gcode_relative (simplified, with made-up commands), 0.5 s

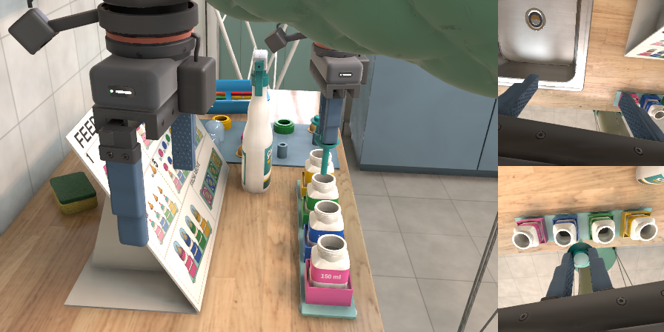R 509 169 1117, 0 -1 -100, 29 -96 1, 21. L 633 527 1207, 0 0 -100, 0 -100 0, 110. Base. Camera 492 874 1430, 17 -86 -48, -98 -20 2

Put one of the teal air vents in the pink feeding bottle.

T1 G91 G1 X-18.7 Y105.1 Z-14.0 A0.2 B0.0 C-7.7 S15.3
